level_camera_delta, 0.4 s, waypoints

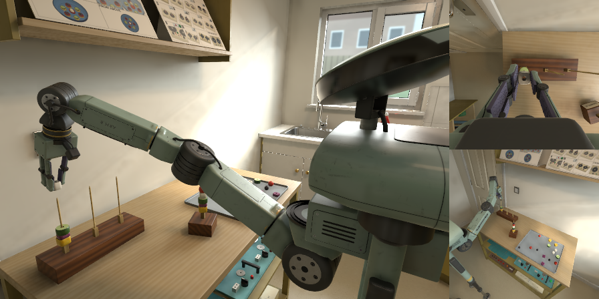R -474 290 703, -29 94 17, 51 0 86, 23. Base. Camera 574, 0 27 96, 100 -1 0

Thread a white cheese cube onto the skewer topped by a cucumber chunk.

R499535500500500500497 B500500500
